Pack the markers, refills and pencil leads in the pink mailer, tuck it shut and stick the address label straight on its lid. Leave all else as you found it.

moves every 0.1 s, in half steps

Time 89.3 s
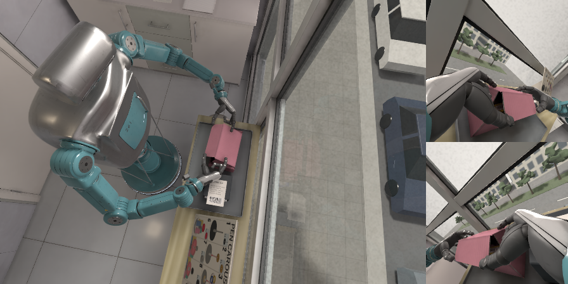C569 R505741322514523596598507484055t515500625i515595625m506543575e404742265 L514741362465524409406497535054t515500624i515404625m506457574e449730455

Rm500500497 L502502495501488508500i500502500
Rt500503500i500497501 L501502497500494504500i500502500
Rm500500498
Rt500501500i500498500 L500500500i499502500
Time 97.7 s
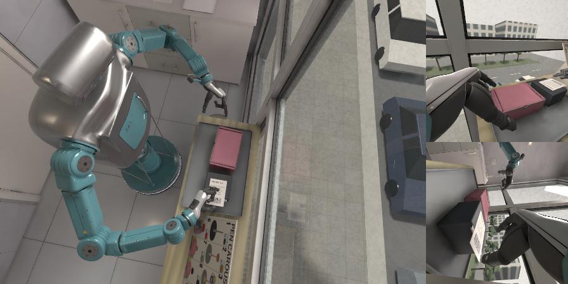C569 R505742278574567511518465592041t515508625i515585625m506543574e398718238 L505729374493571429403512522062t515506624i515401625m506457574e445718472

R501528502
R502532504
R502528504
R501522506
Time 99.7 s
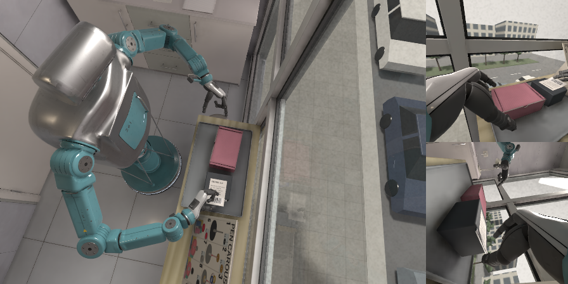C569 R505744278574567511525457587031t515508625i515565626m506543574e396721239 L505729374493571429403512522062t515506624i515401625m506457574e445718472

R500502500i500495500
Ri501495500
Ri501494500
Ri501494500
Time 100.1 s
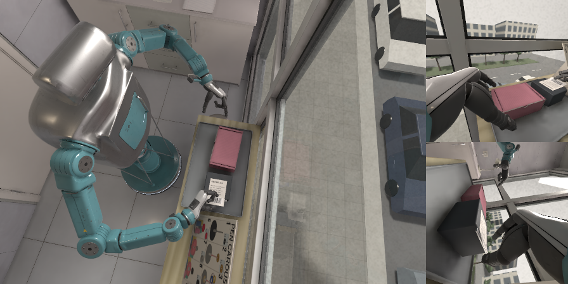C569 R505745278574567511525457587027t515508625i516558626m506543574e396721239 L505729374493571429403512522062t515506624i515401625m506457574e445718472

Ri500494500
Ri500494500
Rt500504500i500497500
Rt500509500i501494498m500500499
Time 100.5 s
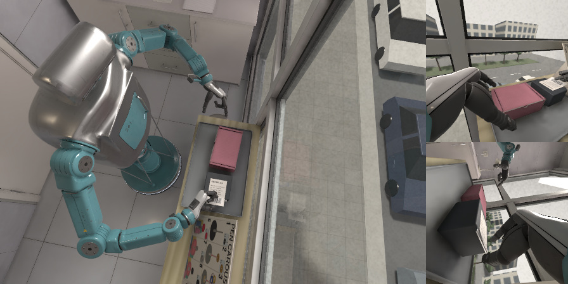C569 R505745278574567511525457587024t515509625i516553626m506543574e396721239 L505729374493571429403512522062t515506624i515401625m506457574e445718472

Rt500505500i501497499m499500500
Rt500508500
Rt500508500m500500501
Rt500508500
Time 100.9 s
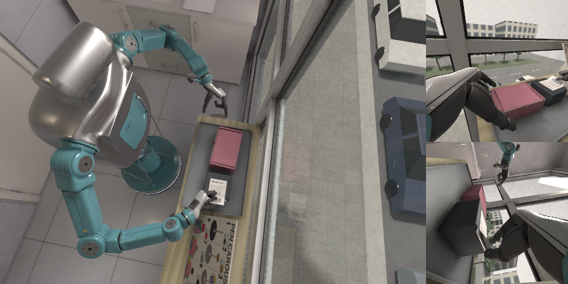C569 R505745278574567511525457587010t515520625i518546624m506543574e396721239 L505729374493571429403512522062t515506624i515401625m506457574e445718472

Rt500509500
Rt500508499i499504501
Rt500508499
Rt500507500
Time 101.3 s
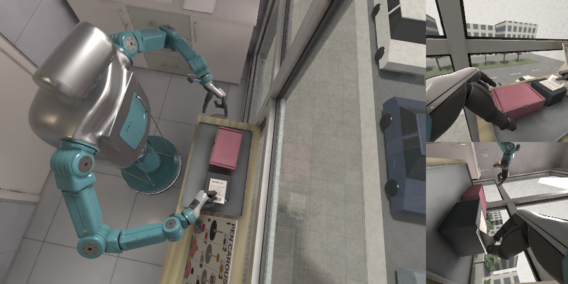C569 R505745278574567511525457587000t515529624i517546624m506543575e396721239 L505729374493571429403512522062t515506624i515401625m506457574e445718472

Rt500506500
Rt499505500
R500498500t500502500i500499500
R501496502t500505499i501494498m500500498
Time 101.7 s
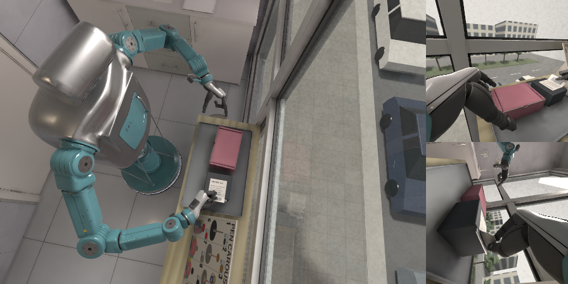C569 R505744278574567511525457587000t515533625i517547624m506543574e396721239 L505729374493571429403512522062t515506624i515401625m506457574e445718472

R502490506t501510497i502489495m500500497
R501484508t501512496i502487494m500500497
R501478508t501512496m500500497
R502474510t501512496m500500497
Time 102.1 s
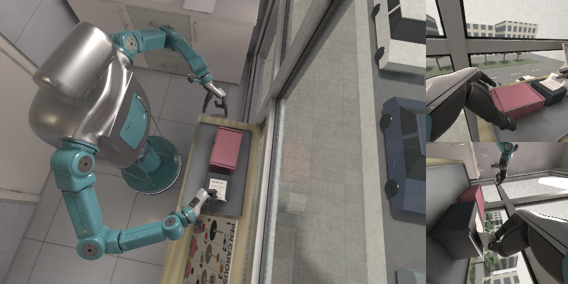C569 R506741280574567511525457587000t516535624i519545624m506543570e397720238 L505729374493571429403512522062t515506624i515401625m506457574e445718472

R502468510m500500497
R500462509m500500497
R500456504m500500497
R500452504
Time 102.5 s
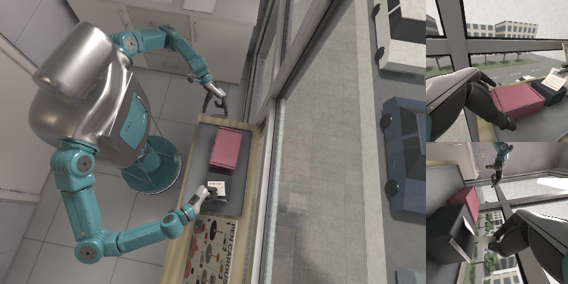C569 R506732282574567511525457587000t515535624i520545624m506544567e398716236 L505729374493571429403512522062t515506624i515401625m506457574e445718472

R503450512t502511497m500500497e511472486
R506452524
R509460542
R515468559500502500500m500501498 L500500500
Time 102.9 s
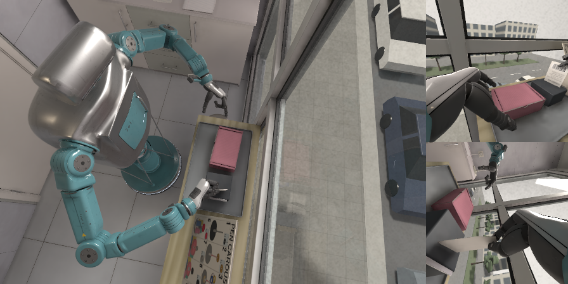C569 R508723288574567511526457587000t515535624i520545624m506544564e402711234 L505729374493571429403512522062t515506624i515401625m506457574e445718472

R519478574
R520488587500502500500
R522496595500504500500
R523500597
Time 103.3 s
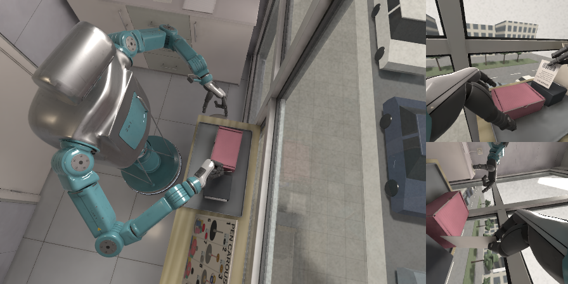C569 R511721304574567510527457586000t515535624i520545624m506545563e413717241 L505729374493571430403512522062t515506624i515401625m506457574e445718472

R523502597502504499500t503511496
R522502595500504500500
R520504592500504500500
R520506585
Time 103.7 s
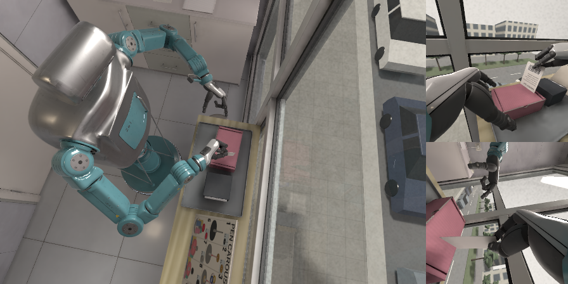C569 R517722327574567508530457585000t515535624i520545624m506545563e425726256 L505729374493571430403512522062t515506624i515401625m506457574e445718472

R518508577499502498500
R515506570499502498500
R515508563500502500500
R514508557t504512497
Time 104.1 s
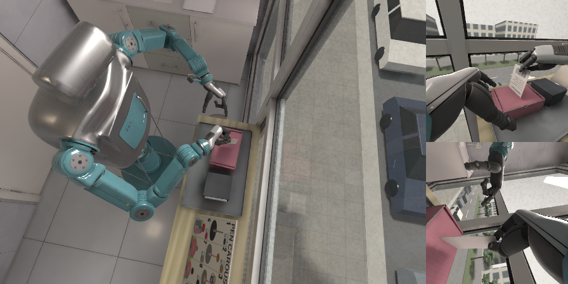C569 R520723341574567507531457585000t516535624i520545624m506545563e432731270 L505729374493571430403512522062t515506624i515401625m506457574e445718472

R509508542
R505504526
R501502513
hold
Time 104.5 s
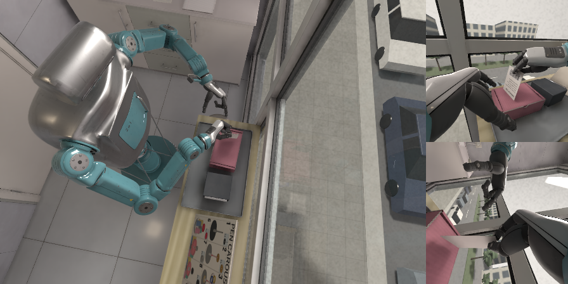C569 R521724346574567507531457585000t516535624i520545624m506545563e434732276 L505729374493571429403512522062t515506624i515401625m506457574e445718472

hold
hold
R500500500500504500500
R502502504500506500500
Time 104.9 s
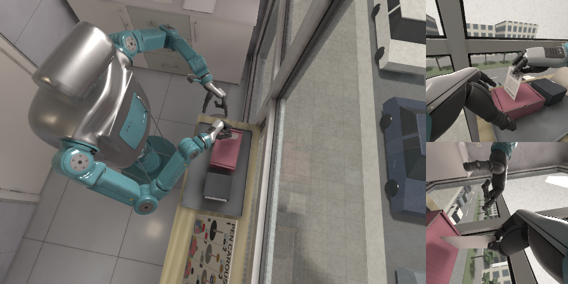C569 R521724347574567505532457584000t516535624i520545624m506545563e434732276 L505729374493571429403512522062t515506624i515401625m506457574e445718472

R501504508500510500500
R502504510499514498500
R503504512499516498500t505512496e498514529
R504504514501516497500e499510527
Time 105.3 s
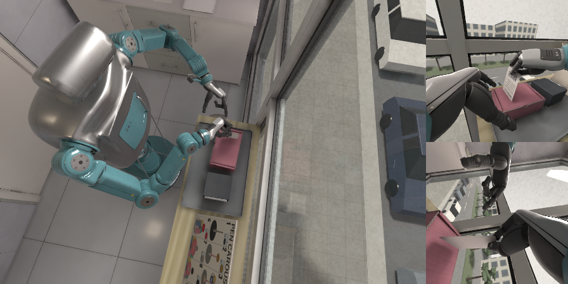C569 R522725349575566498540457581000t516535624i520545624m506545563e433735282 L505729374493571429403512522062t515506624i515401625m506457574e445718472

R502508510501514497500e497510523
R501510506499510498500
R498510496
R496510486e494498481
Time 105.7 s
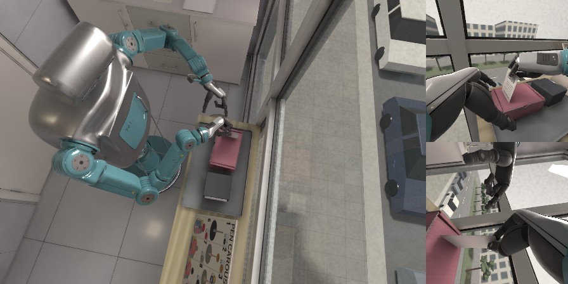C569 R522727349576565493544457578000t516535624i520545624m506545563e432737285 L505729374493570429403512522062t515506624i515401625m506457574e445718472

R495510478e492496471
R494510476
R493514475
R494516472
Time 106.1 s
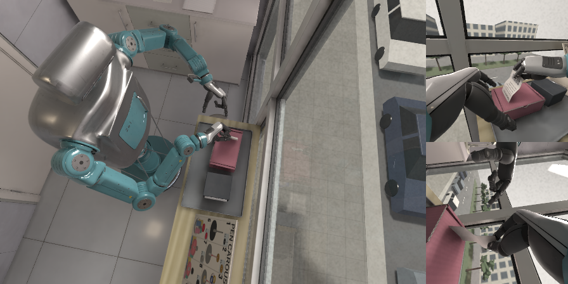C569 R521730344576565493544457578000t516535624i520545624m506545563e430736279 L505729374493571429403512522062t515506624i515401625m506457574e445718472

R494520472
R493522475
R494526476
R495526478
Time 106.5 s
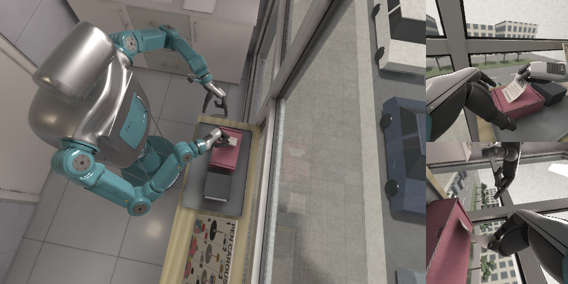C569 R519734338576565493544457578000t517535624i520545624m506545563e426737275 L505729374493570429403512522062t515506624i515401625m506457574e445718472

R496528482
R496528486
R498528490
R499526492
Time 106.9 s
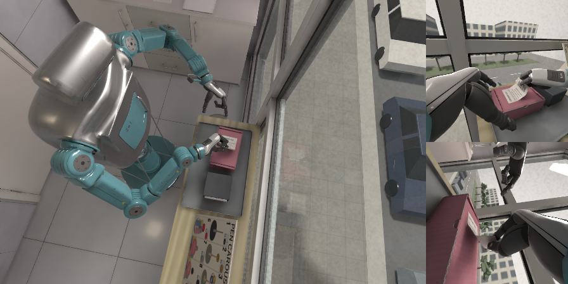C569 R519740335576565494544457578000t517535624i520545624m506545563e422738272 L505729374493571429403512522062t515506624i515401625m506457574e445718472

R499524494
R498522496
R499518498
R499512498
